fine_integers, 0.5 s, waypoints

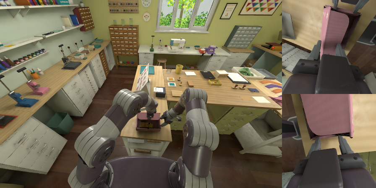R 457 -187 76, 8 38 -92, 100 -3 7, 60. L 470 -68 174, 28 0 -96, -96 2 -28, 51. Base. Camera 24 -1 849, 72 0 -70, 0 -100 0
45711,-18739,7551,-20516,-20142,-4856,6008,46985,-6811,17445,-20455,20901,-2890,5071,0,0,0

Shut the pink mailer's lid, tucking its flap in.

45711,-18739,6551,-20570,-20188,-4857,5995,43985,-6813,11945,-20399,20877,-2935,6669,9,-41,10
